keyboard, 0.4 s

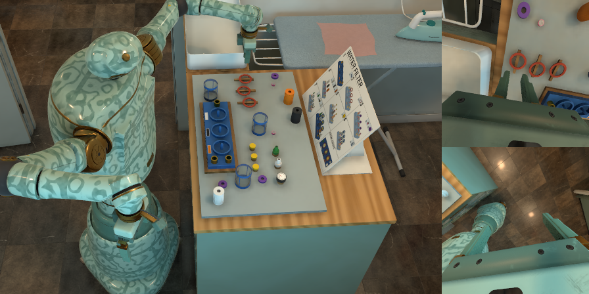R -184 1194 691, 0 100 0, -28 0 -96, 110. L 149 1410 1668, -1 100 1, 8 1 -100, 24. Base. Camera 2427, 2 77 64, 100 -3 0

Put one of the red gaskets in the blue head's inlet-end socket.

L> d3 f67 s6 x12
